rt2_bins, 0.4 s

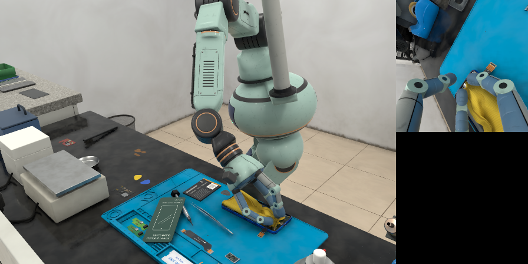R 4 702 36, -55 54 -64, 46 -44 -77, 20, tips 0 -18 147, 15 9 147, -15 9 146. Camera 120 1379 557, 5 -91 -42, -100 -2 -7

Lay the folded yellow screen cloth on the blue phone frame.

0 127 129 139 128 128 128 198 128 126 128 130 129 128 126 129 128
